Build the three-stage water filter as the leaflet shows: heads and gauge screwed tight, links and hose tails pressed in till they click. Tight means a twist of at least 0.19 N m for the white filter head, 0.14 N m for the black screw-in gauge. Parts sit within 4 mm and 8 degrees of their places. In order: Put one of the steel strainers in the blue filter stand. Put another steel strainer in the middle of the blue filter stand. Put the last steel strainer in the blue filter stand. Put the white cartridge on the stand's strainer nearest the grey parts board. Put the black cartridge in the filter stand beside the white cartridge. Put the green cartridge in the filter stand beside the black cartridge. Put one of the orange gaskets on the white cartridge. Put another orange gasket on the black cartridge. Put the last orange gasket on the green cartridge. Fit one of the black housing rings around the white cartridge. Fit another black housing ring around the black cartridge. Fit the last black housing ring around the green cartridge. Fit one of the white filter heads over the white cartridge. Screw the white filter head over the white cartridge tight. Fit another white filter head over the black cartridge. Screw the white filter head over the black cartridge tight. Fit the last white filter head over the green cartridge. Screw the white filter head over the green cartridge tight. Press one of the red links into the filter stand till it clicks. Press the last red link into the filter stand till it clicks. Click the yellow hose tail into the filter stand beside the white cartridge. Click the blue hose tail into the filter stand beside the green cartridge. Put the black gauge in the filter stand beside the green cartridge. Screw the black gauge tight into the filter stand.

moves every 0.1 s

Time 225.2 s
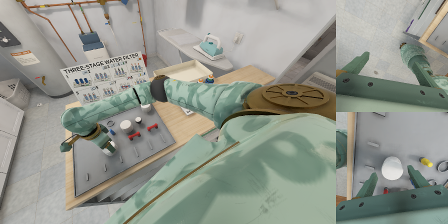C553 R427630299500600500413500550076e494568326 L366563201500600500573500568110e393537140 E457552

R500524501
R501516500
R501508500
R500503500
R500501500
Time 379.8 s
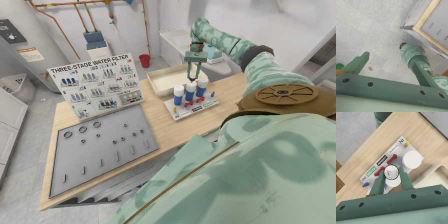C553 R533595381496591459401500511034e573550341 L366563201500600500573500568110e390537140 E457552

B479456517
B479455517
B479455517
B479455516
B480456516
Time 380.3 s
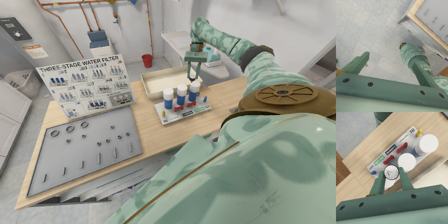C553 R533595381496591459401500511034e572550341 L366563201500600500573500568110e390537140 E457552

B481458515
B482461515
B483464514
B485468512
B487472510
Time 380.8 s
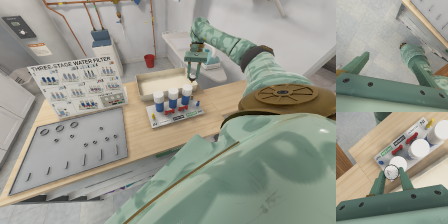C553 R533595381496591459401500511034e573550342 L366563201500600500573500568110e391537140 E457552

B489476509
B491481507
B493486505
B495491503
hold
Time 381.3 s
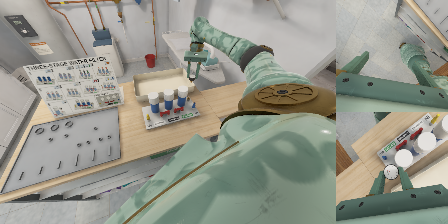C553 R533595381496591459401500511034e574550342 L366563201500600500573500568110e393537140 E457552

hold
hold
hold
hold
R501491500
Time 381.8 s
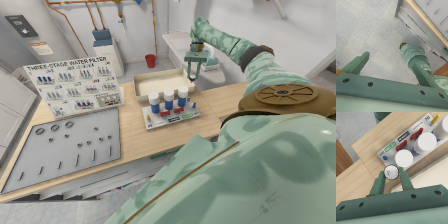C553 R533595381496591459401500511034e574550342 L366563201500600500573500568110e393537140 E457552

R500483500e501489501
R500481499e501486502
R500484499e501488501
R500491500e500492501
hold
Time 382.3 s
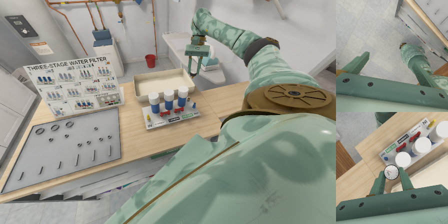C553 R533587381496591459401500511034e575544343 L366563201500600500573500568110e393537140 E457552

R500499500
hold
hold
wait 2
R501499500e501493500
R503499500500499500500e502488500
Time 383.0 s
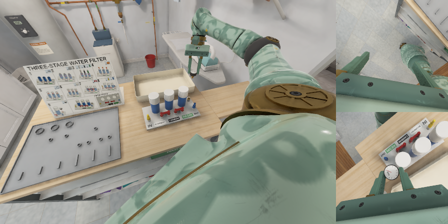C553 R533587381496591459401500511034e575543343 L366563201500600500573500568110e393537140 E457552

R504499501e503486499
R505500502e502488500
R504499502501501500500
hold
hold
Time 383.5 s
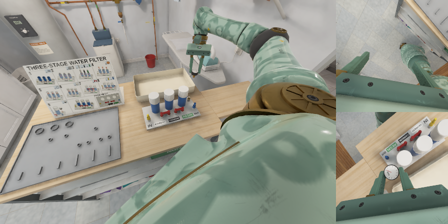C553 R535587381496591460401500511034e576538342 L366562200500600500573500568110e393537140 E457552

hold
hold
R500511496
R500523493
R500534500
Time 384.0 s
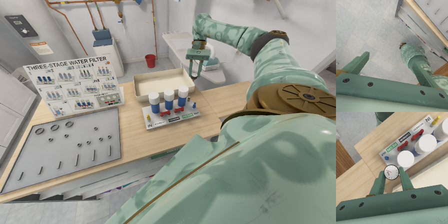C553 R535593380496591460401500511034e577540342 L366562201500600500573500568110e393537140 E457552

R500541511
R499544517500500501500
R499545516
R499545508500500500500
R499543498
